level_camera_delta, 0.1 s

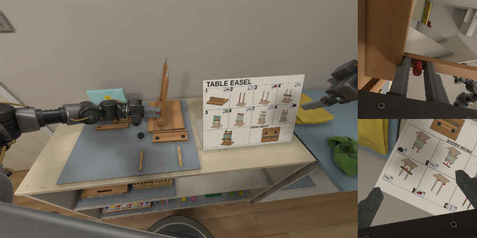R 430 246 339, 9 82 57, -73 44 -52, 110. L -98 441 456, 98 18 11, 18 -98 2, 22. Camera 1300, 0 73 68, 100 0 0

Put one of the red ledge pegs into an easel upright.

R500500500 L500500500500500500505
